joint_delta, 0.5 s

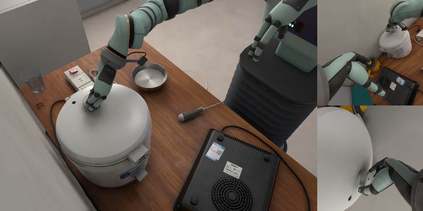R joints 68 41 -34 75 60 -77 0, 711 -228 272, 44 -44 -79, 71 71 0, 32, tips 13 9 105, 13 70 105, 5 36 62. L joints 133 54 -80 116 127 -105 124, 405 30 454, 0 0 -100, -100 0 0, 81, tips 13 10 103, 18 -89 104, 3 -90 105. Torso joints 242. Camera 834 185 778, -39 -45 -80, -76 65 1

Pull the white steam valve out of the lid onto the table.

R501500500498500500499474t502533492i503466491m500500497
